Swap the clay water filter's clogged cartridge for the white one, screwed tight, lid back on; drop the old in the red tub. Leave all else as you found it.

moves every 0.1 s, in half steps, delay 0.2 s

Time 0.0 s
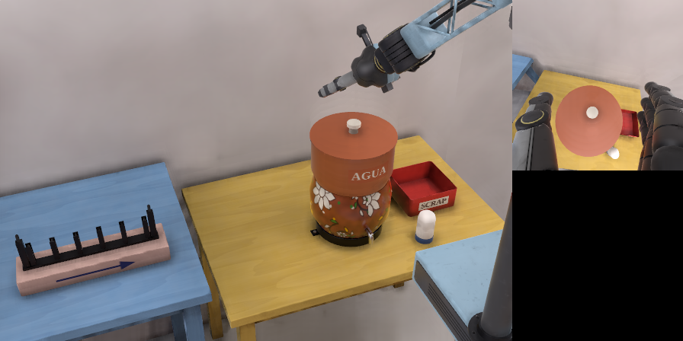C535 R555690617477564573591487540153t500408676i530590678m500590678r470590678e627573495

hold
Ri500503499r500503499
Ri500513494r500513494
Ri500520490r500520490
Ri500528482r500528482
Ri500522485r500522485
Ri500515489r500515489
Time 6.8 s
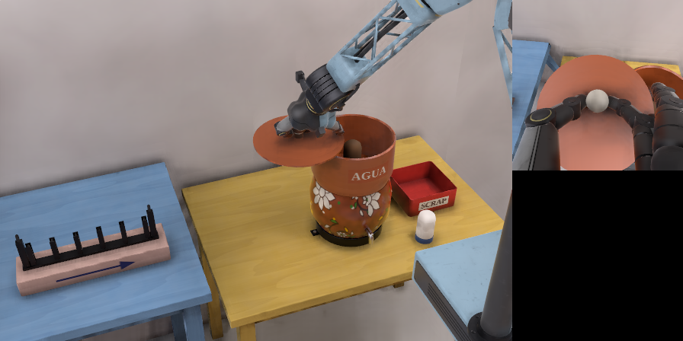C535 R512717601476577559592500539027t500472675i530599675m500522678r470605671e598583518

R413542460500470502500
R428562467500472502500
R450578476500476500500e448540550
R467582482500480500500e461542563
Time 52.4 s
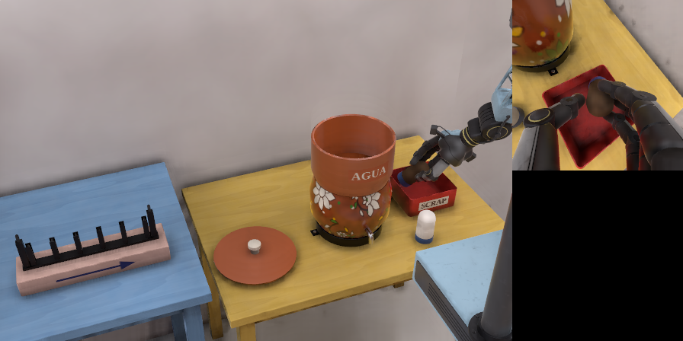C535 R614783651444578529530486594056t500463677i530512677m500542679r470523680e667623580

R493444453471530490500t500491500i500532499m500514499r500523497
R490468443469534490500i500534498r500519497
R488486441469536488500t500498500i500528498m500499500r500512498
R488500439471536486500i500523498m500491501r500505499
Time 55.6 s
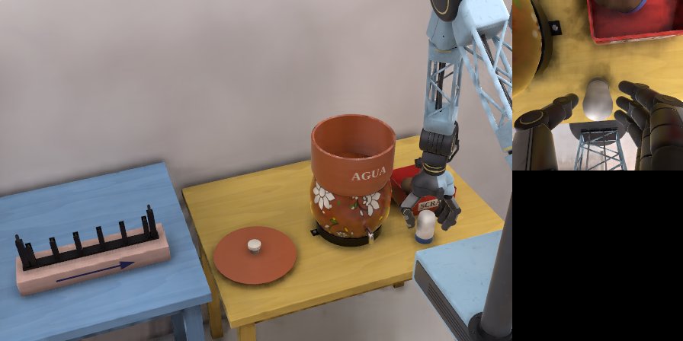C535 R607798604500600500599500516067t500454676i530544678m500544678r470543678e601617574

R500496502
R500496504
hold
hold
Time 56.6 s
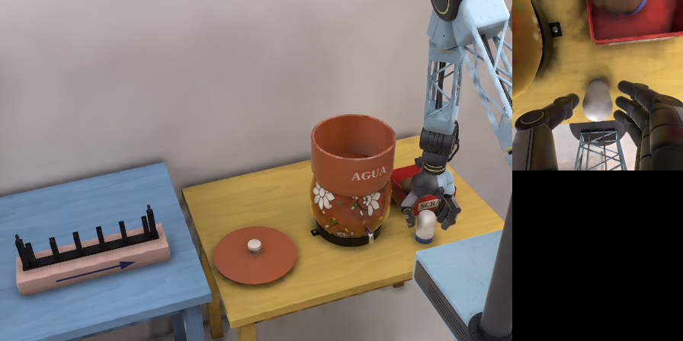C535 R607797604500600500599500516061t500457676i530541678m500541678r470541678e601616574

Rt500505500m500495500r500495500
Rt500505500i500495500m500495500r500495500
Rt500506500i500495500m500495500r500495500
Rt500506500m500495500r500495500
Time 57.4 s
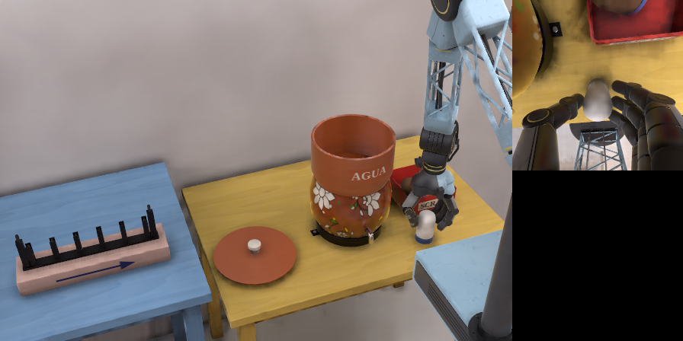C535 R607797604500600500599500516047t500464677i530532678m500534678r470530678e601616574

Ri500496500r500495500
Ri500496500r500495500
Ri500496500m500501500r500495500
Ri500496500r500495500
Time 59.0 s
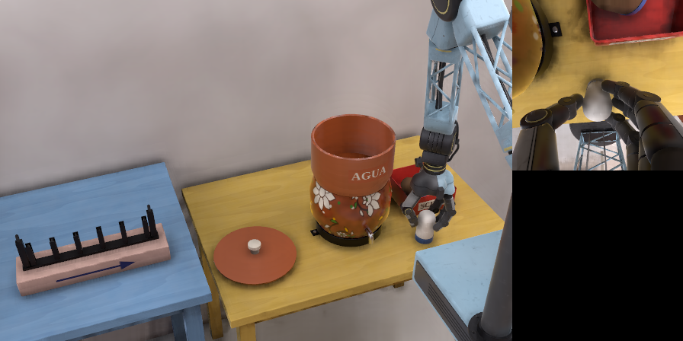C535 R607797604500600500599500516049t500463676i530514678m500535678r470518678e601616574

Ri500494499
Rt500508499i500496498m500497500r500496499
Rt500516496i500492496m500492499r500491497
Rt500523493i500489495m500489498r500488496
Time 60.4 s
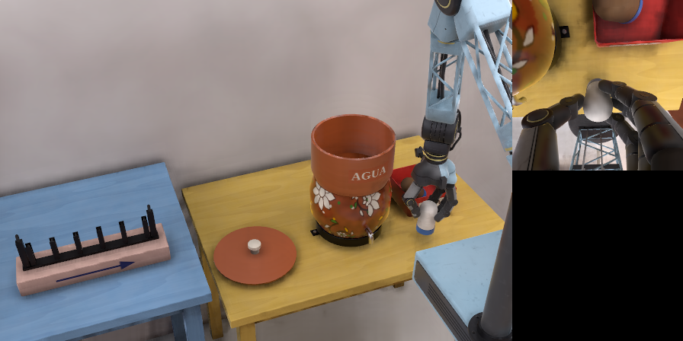C535 R607783604500600500597500526044t500466675i530509678m500533678r470517678e599604560

R500388498498460498500t500521493m500488497r500487495
R500390500498460500500
R502388502498460500500
R502388502500460500500
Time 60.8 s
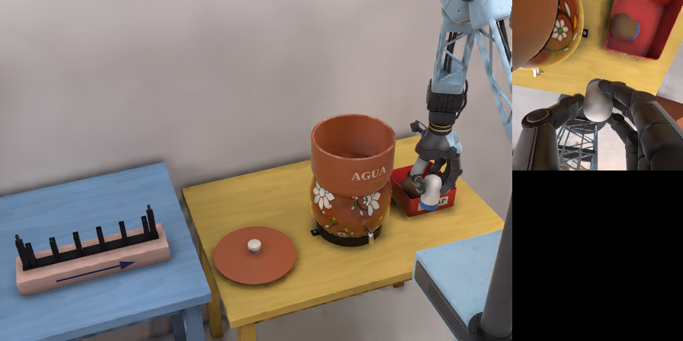C535 R607760604500600500586500551044t500466675i530509678m500533678r470516678e603591541

R498388500500460498500
R498388502498460498500
R490390505498458500500
R475394510498452500500
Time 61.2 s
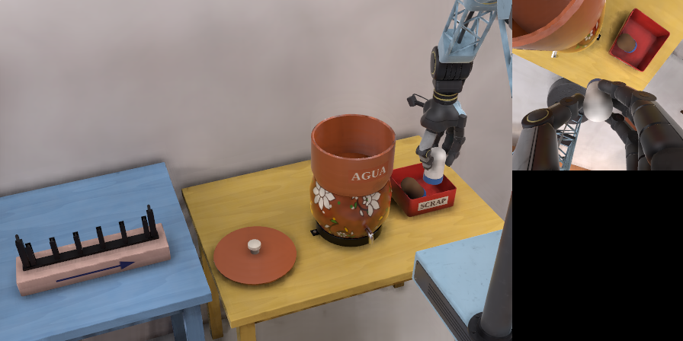C535 R607737604500600501568499573044t500466675i530509678m500533678r470516678e612581524

R453406517498444500500
R432420523498438500500
R413446532500438500500
R403468535500440500500
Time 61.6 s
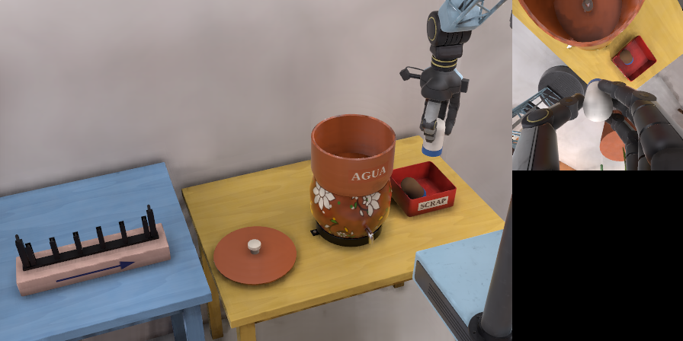C535 R603718606500600500543500590044t500466675i530509678m500533678r470516678e618578516

R397486537500444500500
R395496537500446500500
R397500537500446500500
R397502535500446502500
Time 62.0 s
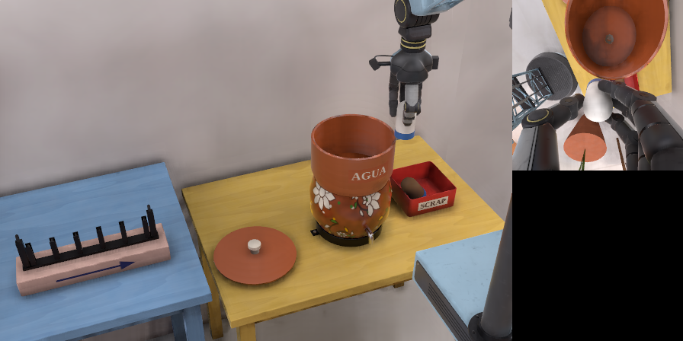C535 R581710613500600500496500600044t500466675i530509678m500533678r470516678e611580521

R401516535500446502500
R414536530500448502500
R444568520500456500500
R475592508502464502500
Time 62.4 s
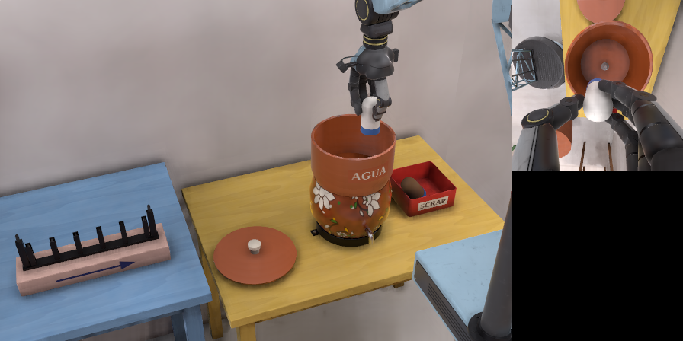C535 R560713620500600500459501591044t500466675i530509678m500533678r470516678e601586531

R496598502502472502500
R502588500502478502500
R502574500500482500500
R502556500500486500500
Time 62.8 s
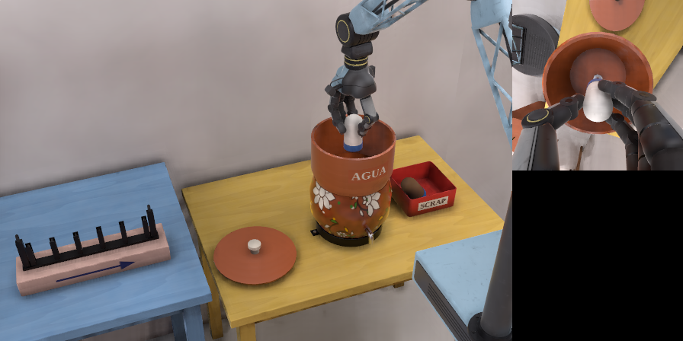C535 R554731622500600500437501578044t500466675i530509678m500533678r470516678e596593541

R504530498
R502510498502498502500
hold
hold
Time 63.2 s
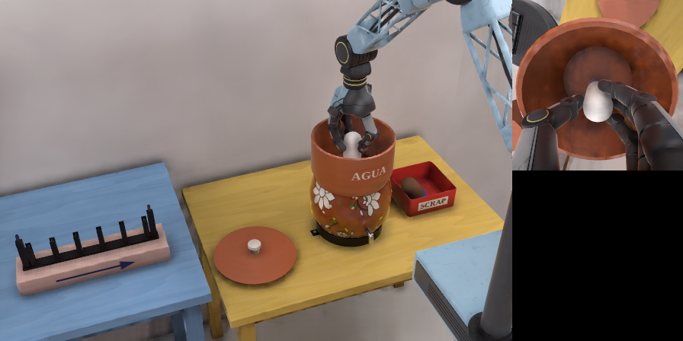C535 R554741622501600499431501572044t500466675i530509678m500533678r470516678e595595545

hold
R500504500
R500508500
R498510500
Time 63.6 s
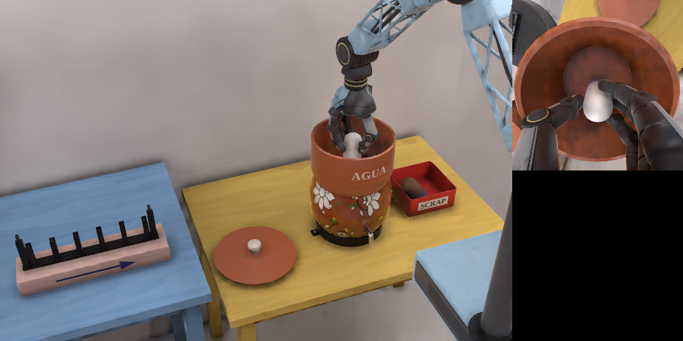C535 R554741622500600500431500572044t500466675i530509678m500533678r470516678e595595545

R498510498i500491497
R500510498
R500510500
R500508500
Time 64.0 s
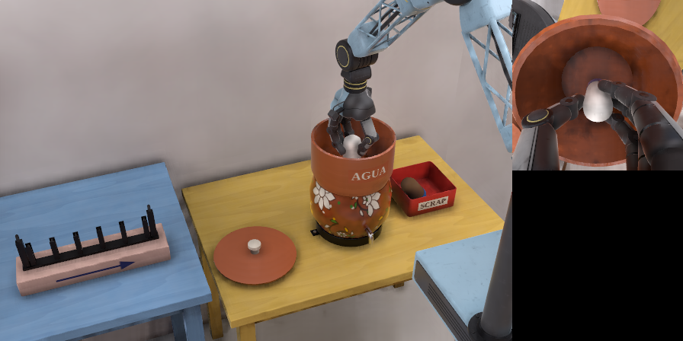C535 R554743622500600500431500572044t500466675i530509678m500533678r470516678e594596546

R500508500
R500510500
R500498500
R500498500
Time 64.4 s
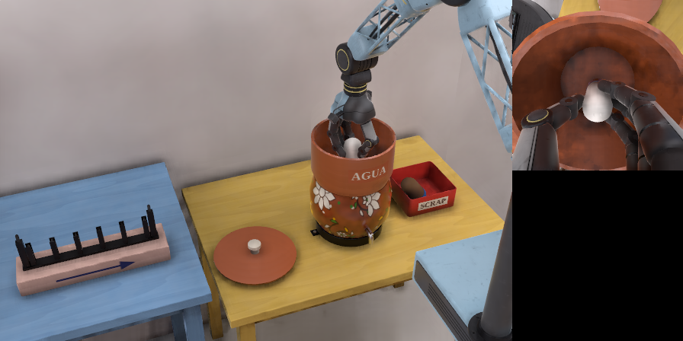C535 R554745621500600500431500572044t500466675i530508678m500533677r470516678e594597547

hold
hold
hold
hold
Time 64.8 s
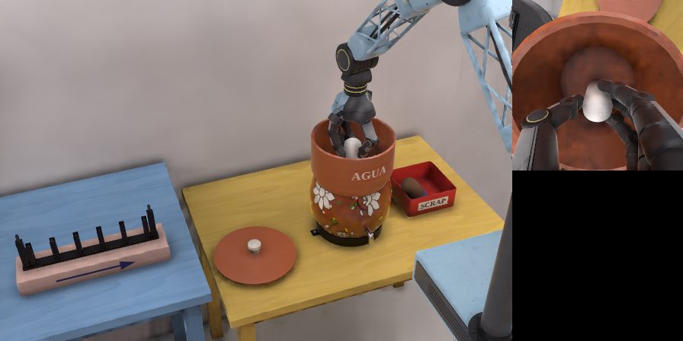C535 R554745621500600500431499572044t500466675i530508678m500533677r470516678e594597546

R500498502500540498500
R498500502500580498500
R498500502500600500500
R500498502500604500500
R500498502500606500500
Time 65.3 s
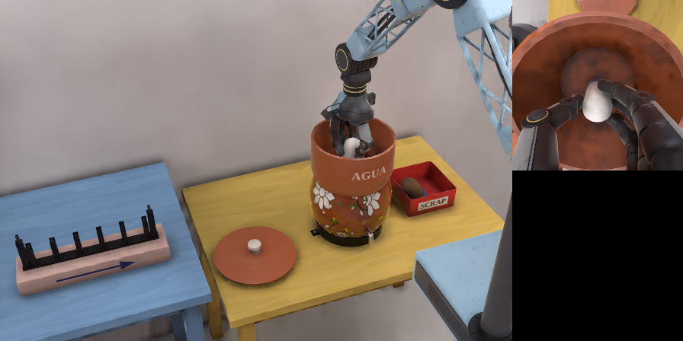C535 R554745622500600500461500592044t500466675i530508678m500533677r470516678e591597545

R500498502500604500500
R500498502500604500500
R502498502500604500500
R502498502500606498500
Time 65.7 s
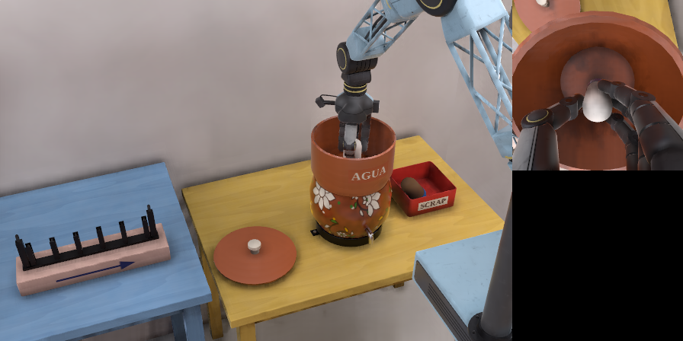C535 R554745622500600500543500590044t500466675i530508678m500533677r470516678e582599540

R502498502500606500500e452516476
R502498502500604500500t500522493i500493496
R502498500500604500500
R502498500500602500500
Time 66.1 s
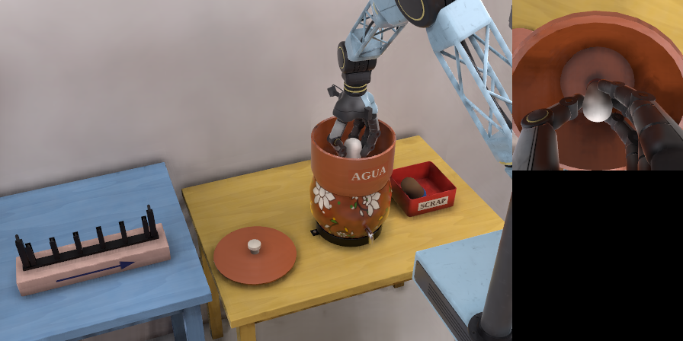C535 R554745622500600500593500536044t500466675i530508678m500533677r470516678e573601535

R502498500500600500500
R502498500500600500500
R502498500500600500500
R502498498500600500500
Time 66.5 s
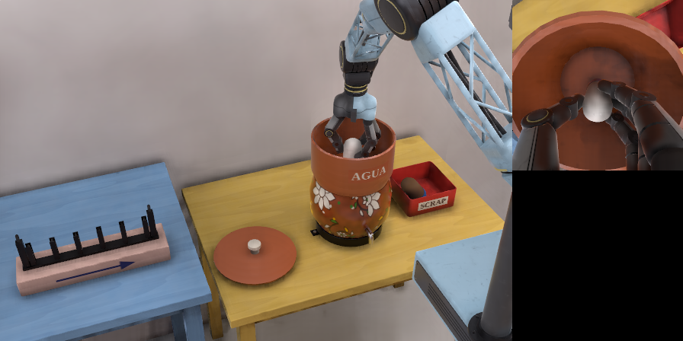C535 R555745622500600500597500474044t500466675i530508677m500533677r470516678e566604532

R500498498500600500500
R500498498500600498500
R500498498500598498500e450534474
R500498498502576500500
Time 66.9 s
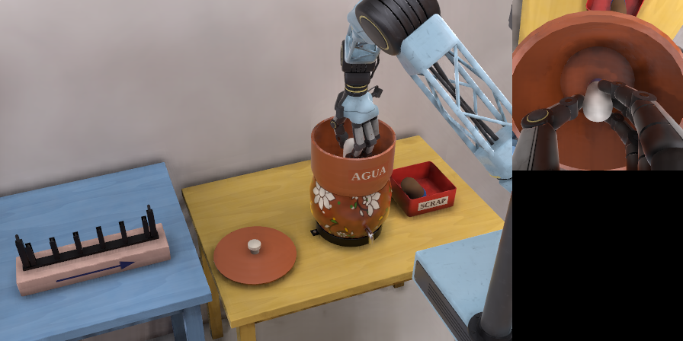C535 R555745622500600500555500417044t500466675i530508677m500533677r470516678e558609528

R500498498502540500500
hold
Ri500493498
hold
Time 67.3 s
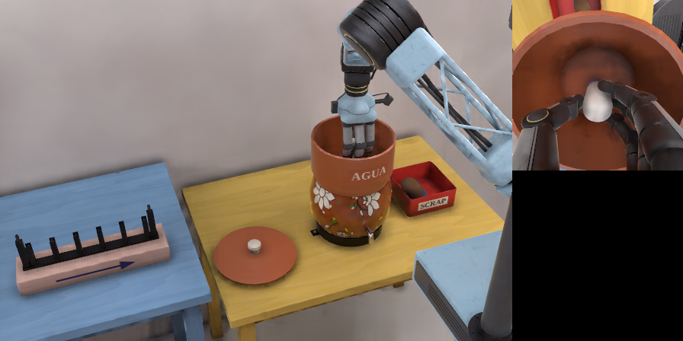C535 R555745622500600500514500401044t500466675i530508677m500533677r470516678e550614524

Rt500511497i500497499m500494499r500494498
R500498500500498500500t500501500i500500499m500499500r500499500
Rt500499500i500501499m500501500r500501500
hold
R500500500500498500500t500499500i500501500m500501500r500501500
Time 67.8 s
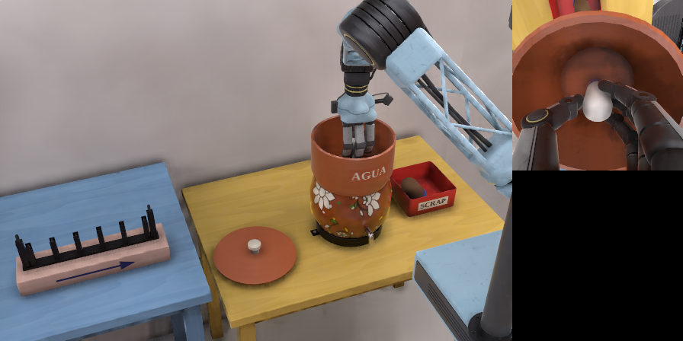C535 R555745622500600500515500401047t500464676i530510678m500534678r470517678e551614524

Ri500501500m500501500r500501500
R500500498500476500500t500495500i500506500m500505500r500506500
R498500498500438500500t500490500i500512500m500510500r500513500
R498498500500410500500t500487500i500522500m500511500r500520499
R500498502500400500500t500492500i500521499m500507500r500519500
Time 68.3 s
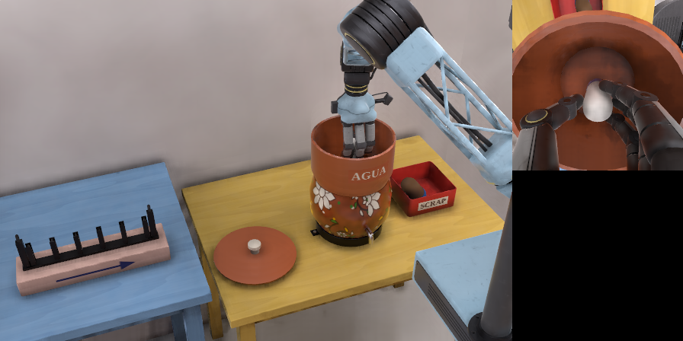C535 R555745622500600500526500404052t500462676i530512678m500537678r470520678e553612526

R500500500500400500500t500497500i500519500m500502500r500512500
R500500500500400500500t500501500i500512500
R500500500500400500500t500502500m500498500r500501500
R500498500500400502500t500503500m500497500e541480519
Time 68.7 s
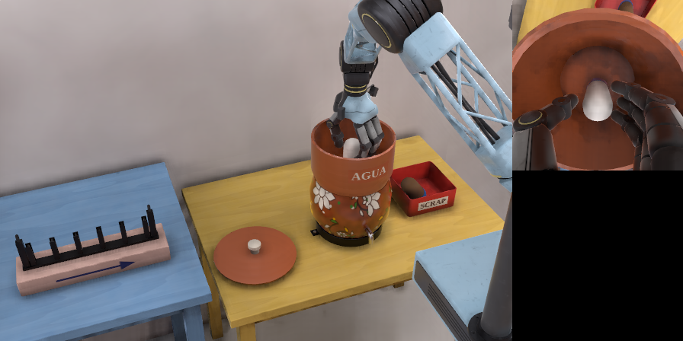C535 R554745622500600500583500444069t500453676i530535677m500545678r470539678e562606530

R500500500500400502500t500503500m500497500
R500500500500400500500t500503500m500497500
R502500500500400500500t500503500m500497500
R502498500500400500500m500497500
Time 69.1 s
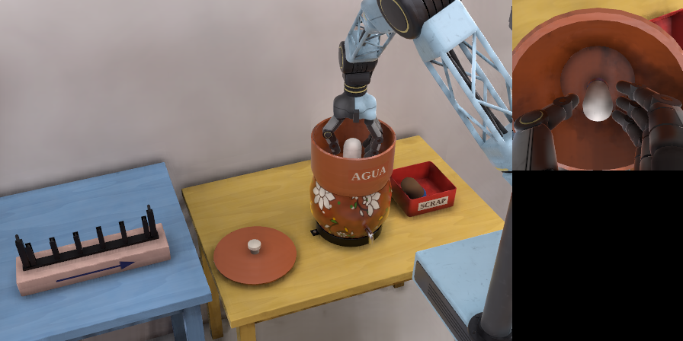C535 R554745622500600500600500504065t500455676i530540677m500543678r470540678e569603533

R502498500498400500500t500502500
R500500500498400500500
R500500500500402502500
R500500500500402502500i500500501
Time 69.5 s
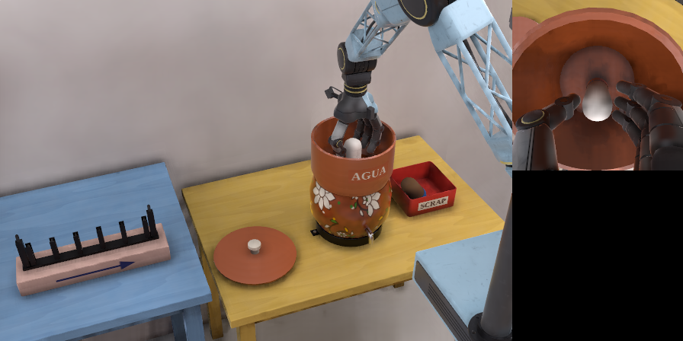C535 R554745622501600500566500576059t500457676i530540677m500540678r470540678e579600539

R502500500498400500500
R500500500498400500500
R500500500500400500500
R502498498500400502500
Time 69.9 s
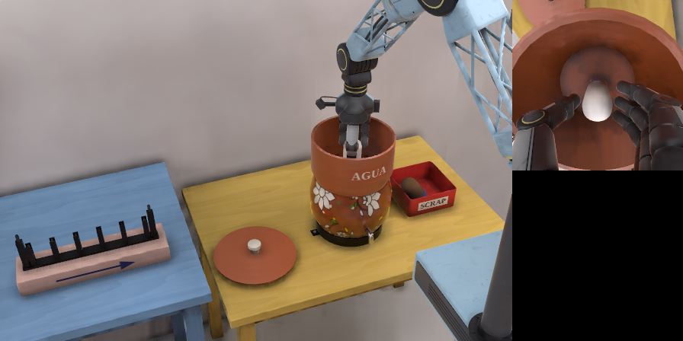C535 R554745622501600500499500600059t500458676i530540678m500540678r470540678e587598543

R500500500498400502500
R500500500498400500500
R500500500500400500500
R500500500500400500500e529498516
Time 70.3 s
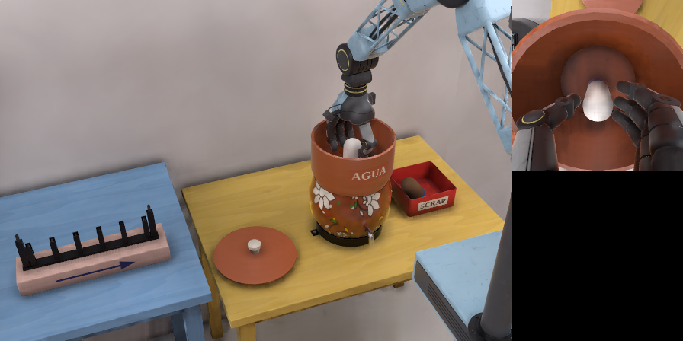C535 R554745622500600500440500580059t500458676i530540678m500540678r470540678e593597546

R502500500500400500500
R500502500498400500500
R502500500498400500500
R502500502500402502500
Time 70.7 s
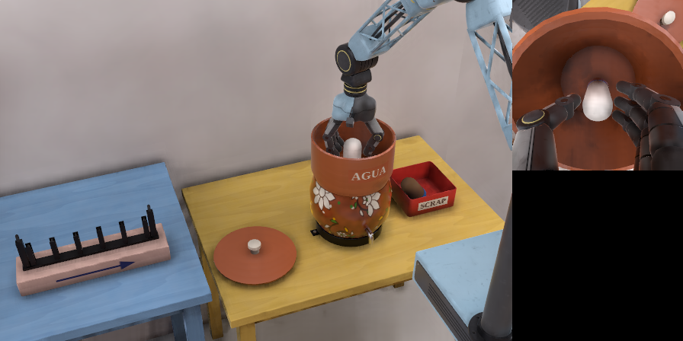C535 R554745622500600500402500521059t500458676i530540678m500540678r470540678e600597550

R500500500500402502500
R500500500500412500500
R500500500500448500500
R500500500500482500500
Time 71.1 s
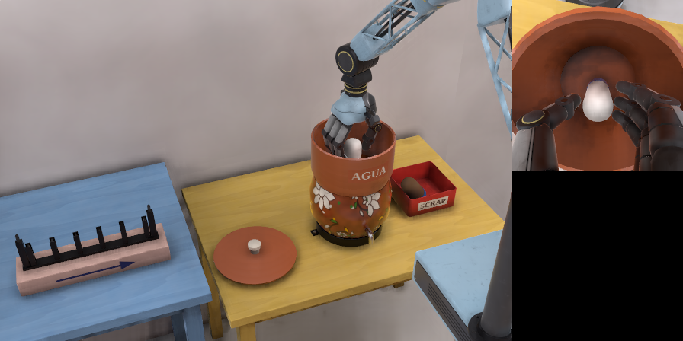C535 R554745622500600500417500444059t500458676i530540678m500540678r470540678e609598556

hold
hold
Rt500502500i500497500m500498500r500498500
R500500500500502500500t500506500i500494500m500494500r500494500
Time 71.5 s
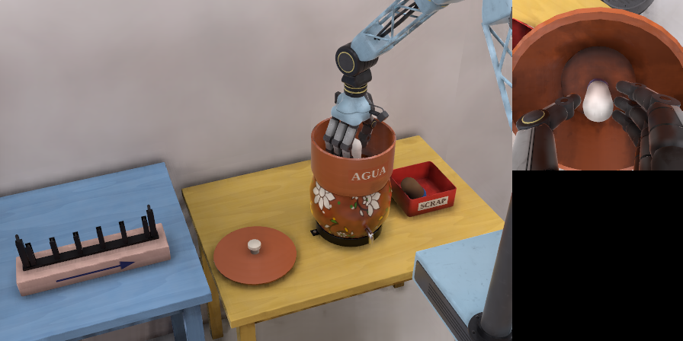C535 R554745622500600500427500432059t500458676i530540678m500540678r470540678e610598556

Rt500509500m500491500r500491500
R500500500500502500500t500505500i500494500m500495500r500495500
Rt500505500i500494500m500500501r500495500
R502498500500508500500i500498500m500498500r500499500
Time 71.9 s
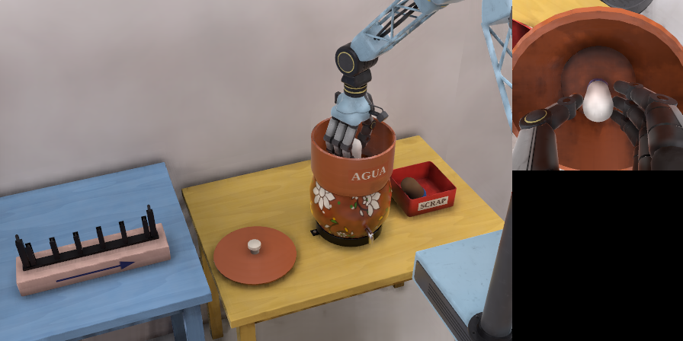C535 R554745622500600500426500433047t500464676i530534678m500534678r470533678e610598556

R500498500500542500500t500512497i500495498m500493498r500495499
R500500500500578500500t500519494i500492497m500488497r500492498
R500500500500598500500m500488497r500492498
R498498500500600500500t500516496m500487498r500494499
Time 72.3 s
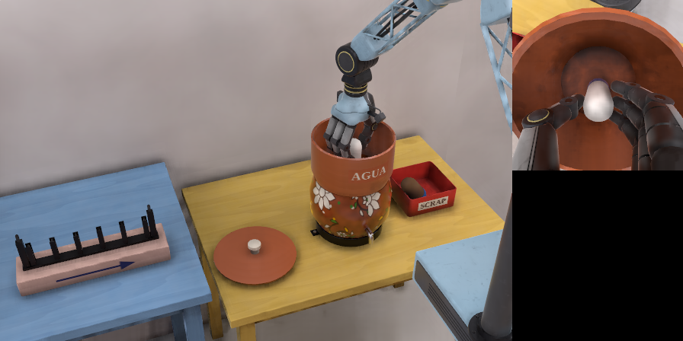C535 R555745622500600500410500456045t500467675i530528677m500535678r470528677e607598555

R496498500500602500500t500513497r500498500
R496498500502602500500t500510498i500501501m500489498r500500501e456498475
R496498500502602498500t500509498i500502501m500491498r500502501
R496498502500600498500t500507498i500503501m500492498r500503500
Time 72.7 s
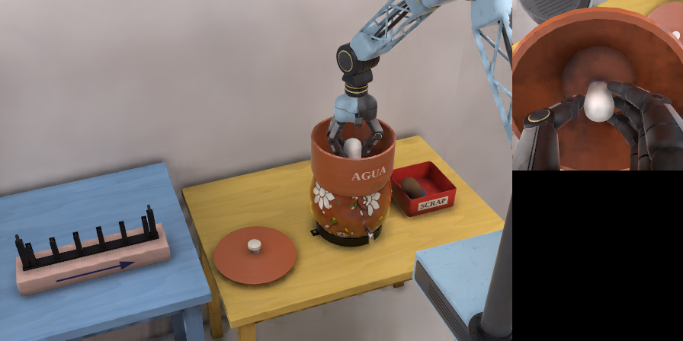C535 R555745622500600500404500527044t500468676i530524676m500535679r470523676e600597550

R498500502500600500500t500506498i500503501r500503500
R498500502502600500500t500506499
R498498502502602500500
R500498502500602500500t500509498m500492498
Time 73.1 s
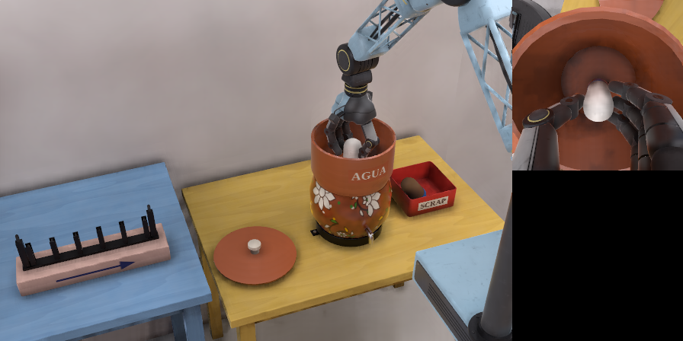C535 R555746621500600500438500578045t500466676i530527677m500535678r470526677e594597547

R500500502500602500500i500499500r500499500
R500500502500600498500t500510497m500491498
R500498502502600498500
R500498502502602498500t500509498
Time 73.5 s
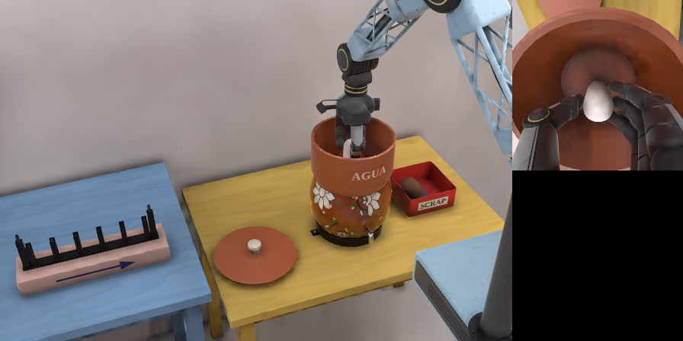C535 R554746621500600499505501600045t500466676i530527677m500534678r470526677e587598543

R502498502502602500500e456512477
R502498502500600500500t500508498
R502498502500600500500
R502498502500600498500i500501500m500492498r500501500
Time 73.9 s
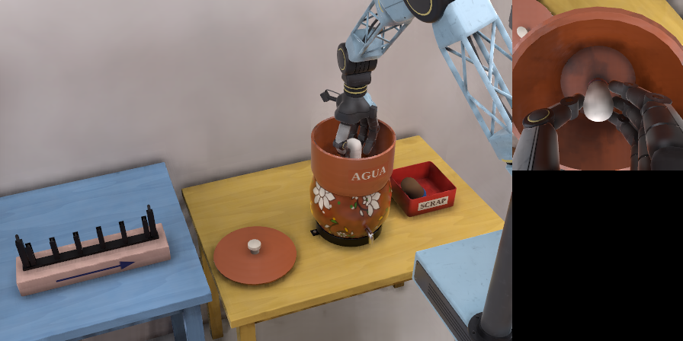C535 R554746621500600500570500571045t500466676i530526677m500534678r470526677e579600539

R502498502500600498500t500508498
R502498500502600498500
R502498500502600500500
R502498500500600500500
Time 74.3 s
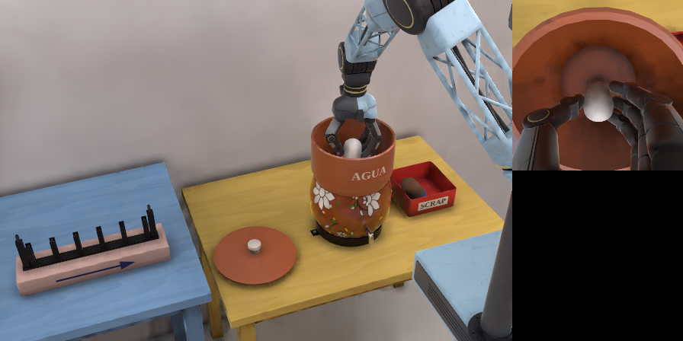C535 R554746622500600500600500507045t500466676i530527677m500535678r470526677e570603534

R502498500500602500500t500509498i500499500m500491498r500499500
R502498500500602498500e448530474
R502498498500600498500
R500498498500600500500
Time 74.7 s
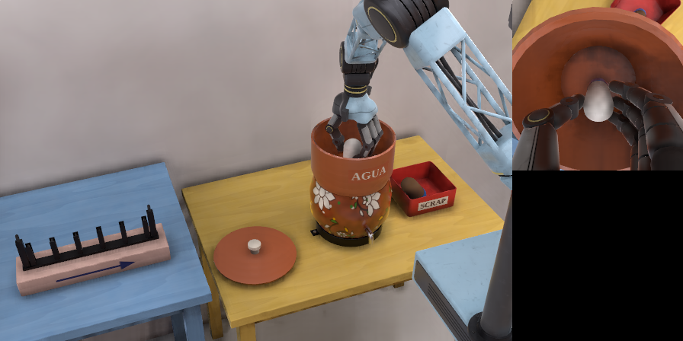C535 R554746622500600500579500439045t500466676i530527677m500535678r470526677e562607530

R500498498500598500500t500508498
R500498498500570500500i500501500r500501500
R500498498500532500500m500492498
Rt500507498
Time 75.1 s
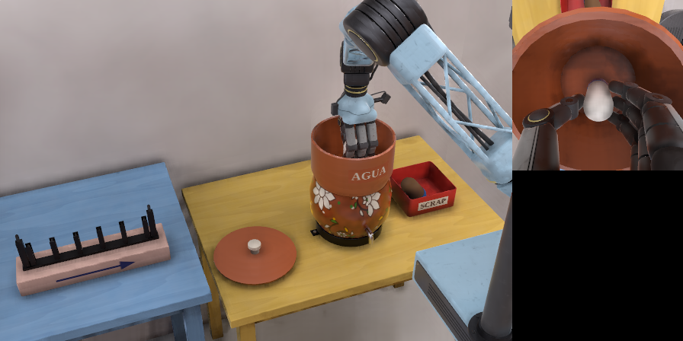C535 R554746622500600500517500402045t500466676i530526677m500535678r470526677e551614525

hold
hold
Rt500503499m500497499
Rt500501500m500501500
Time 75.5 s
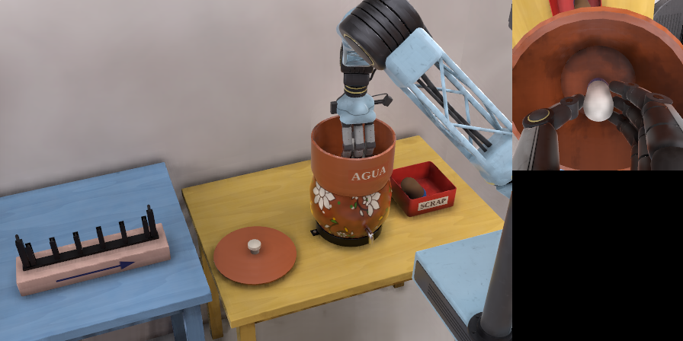C535 R555746622500600500514500401046t500466676i530527677m500535678r470526677e550614524

Rt500499500i500501500r500501500
R500498498500498500500m500501500
Rt500499500i500502500m500501500r500502500
R500500500500496500500t500498500i500503500m500502500r500503500
R500500500500468500500t500495499i500507500m500506500r500507500
R500500500500432500500t500493500i500509501m500506500r500510501
R502498500500408500500t500495500i500508501m500504500r500509501
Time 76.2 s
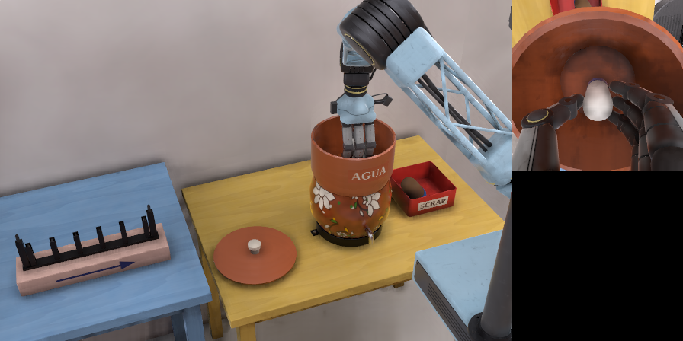C535 R554746622500600500517500402050t500463676i530530677m500537678r470529677e552613525

R502500500500400500500t500498500m500501500e539474519
R500500500500398500500i500503500m500498500
R500500500500400500500r500502500
R502498500500400500500
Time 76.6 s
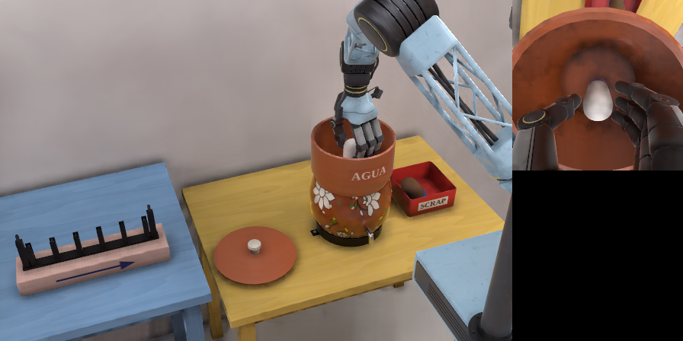C535 R554746622500600500574500433060t500458676i530538678m500541678r470538678e560608529

R502498500500400500500
R500500500500400500500
R500500500500400500500
R502500500498400500500
